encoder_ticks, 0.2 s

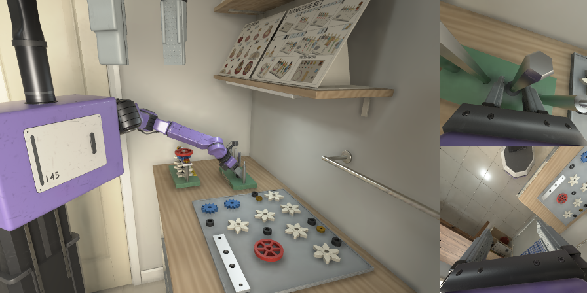R joints 157 -1 16 49 48 -139 67, 508 -166 581, 0 0 -100, 0 100 0, 94. L joints 112 123 49 96 32 44 38, 321 733 46, 42 49 -77, 76 -65 0, 39. Torso joints 834. Base. Camera 702 -416 572, -37 88 -30, 92 39 1
3838,2037,2226,2608,2594,464,2805,94,3327,3445,2601,3145,2408,2552,2479,39,834,0,0,2048

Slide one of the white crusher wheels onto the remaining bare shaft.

3839,2037,2226,2610,2594,465,2804,94,3303,3469,2636,3184,2403,2575,2468,44,834,0,0,2048
